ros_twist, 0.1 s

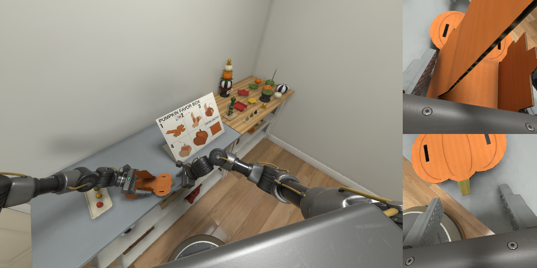R 454 35 23, 12 64 -76, 98 -18 0, 70. L 473 173 35, -12 -84 -53, -99 14 0, 81. Base. Camera 128 -19 717, 67 -16 -72, -23 -97 0

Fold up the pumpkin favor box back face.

right_twist: {linear: {x: -0.005, y: 0.056, z: -0.016}, angular: {x: 0.01, y: -0.02, z: -0.09}}
right_gripper: {position: 0.070}
left_twist: {linear: {x: 0.013, y: -0.004, z: 0.001}, angular: {x: -0.02, y: 0.01, z: -0.20}}
left_gripper: {position: 0.079}
cmd_vel: {linear: {x: 0.000, y: 0.000}, angular: {z: 0.00}}
